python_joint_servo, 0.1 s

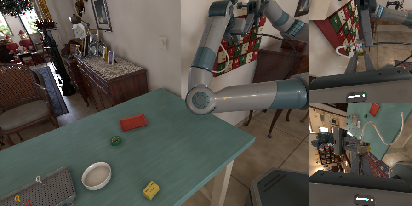R joints 96 10 -57 90 -57 71 -114, 483 202 425, -34 78 -52, 17 -49 -85, 11. L joints 73 57 -21 119 -65 86 2, 505 234 390, 30 -77 -56, -92 -39 4, 24. Torso joints 599. Camera -71 964 580, 78 -35 -51, -46 -88 -9
right.servo_j([1.674, 0.169, -0.995, 1.565, -0.990, 1.236, -1.996])
right.gripper.move(0.011)
left.servo_j([1.270, 1.004, -0.359, 2.085, -1.143, 1.496, 0.028])
left.gripper.move(0.024)
torso.move(0.599)

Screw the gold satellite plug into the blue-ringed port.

right.servo_j([1.535, 0.201, -0.933, 1.650, -0.989, 1.095, -2.025])
right.gripper.move(0.008)
left.servo_j([1.167, 1.028, -0.291, 2.119, -1.144, 1.393, -0.009])
left.gripper.move(0.001)
